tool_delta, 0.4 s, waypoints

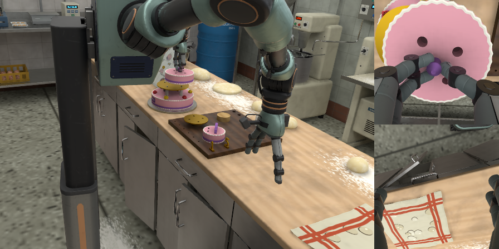R 229 460 800, 0 100 0, -28 0 96, 126, tips 0 -75 146, 12 74 147, -12 74 147. L -8 501 1805, 0 100 7, 40 7 -91, 5, tips 0 12 145, 12 -11 146, -12 -10 146. Base. Camera 727, 2 41 91, 100 -6 0

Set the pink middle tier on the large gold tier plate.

R500500500 L490444523502501500495t500486494i500512495m500509496 B500500500
